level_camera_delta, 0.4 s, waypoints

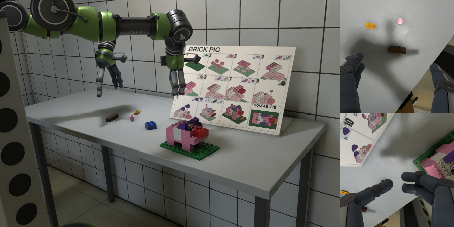R 6 267 1019, 0 100 0, 19 0 -98, 14, tips 0 -16 129, 12 15 130, -12 15 130. L -252 270 1181, 0 100 0, -33 0 -94, 126, tips 0 74 146, 12 -72 147, -12 -72 147. Base. Camera 1138, -2 31 95, 100 6 0

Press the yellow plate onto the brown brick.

R500500500500500500499t500500500i500500500m500500500 L500518500500500500478t500486500i500513500m500513500 B500500500
